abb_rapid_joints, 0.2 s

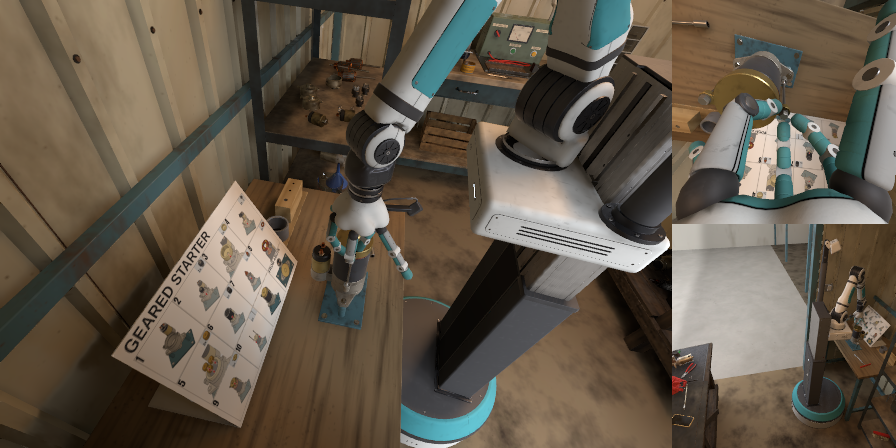R joints -39 21 131 0 28 -16, 365 245 1024, 0 0 -100, 59 81 1, 19, tips 0 -18 146, 113 -37 129, 10 14 146, -11 14 147, -112 -37 130. Torso joints 832. Camera 325 665 1498, 14 -70 -70, -96 -27 8
MoveAbsJ [-38.6,21.1,130.8,0.3,27.7,-15.8], vmax, fine, tool0;
g_MoveTo 19.1;
Set_thumb [0.0,-17.8,146.4];
Set_index [112.9,-36.6,129.2];
Set_middle [10.2,13.8,146.1];
Set_ring [-10.7,14.1,146.8];
Set_little [-112.3,-36.6,129.7];
Set_torso [832.0];

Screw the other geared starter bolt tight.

MoveAbsJ [-38.6,21.3,130.7,0.5,27.8,-41.9], vmax, fine, tool0;
g_MoveTo 19.2;
Set_thumb [0.0,-17.1,146.5];
Set_index [112.1,-36.7,128.7];
Set_middle [10.4,13.6,146.0];
Set_ring [-10.6,13.9,146.4];
Set_little [-113.8,-37.0,129.0];
